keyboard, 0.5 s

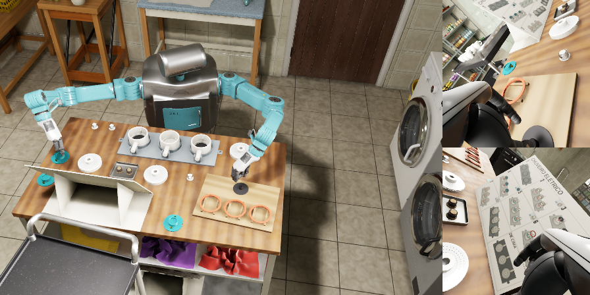R -653 1267 1214, 0 100 0, 52 0 -85, 34, tips 15 13 124, 15 80 125, 7 44 74. L 108 1338 1128, -1 100 1, 78 0 63, 17, tips 15 -24 124, 15 -69 125, 6 -43 74. Base. Camera 1418, 2 72 70, 100 -2 0

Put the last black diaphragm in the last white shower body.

R> x1 L> d5 f23 s6
